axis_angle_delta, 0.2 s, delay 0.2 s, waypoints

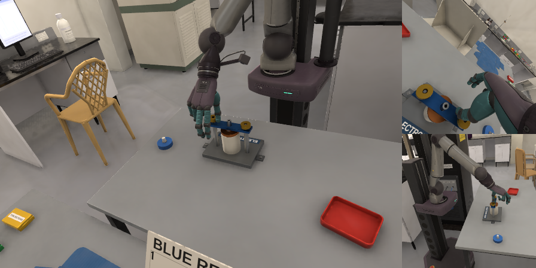R 544 11 134, 0 0 -100, 97 24 0, 66, tips 24 13 124, 24 94 125, 6 94 125, -10 41 66, -22 39 60. Base. Camera 1027 425 578, -58 -56 -60, -60 79 -15

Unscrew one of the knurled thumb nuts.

position: -2.8 -2.1 -0.1; rotation: 0.09 0.11 -0.99 0.9; gripper: 8.5; thumb: -0.6 -1.8 -0.1; index: 0.0 0.0 0.0; middle: 0.0 0.0 0.0; ring: 0.0 0.0 -0.1; little: 0.1 0.0 -0.1
base: -0.1 0.0 -0.1
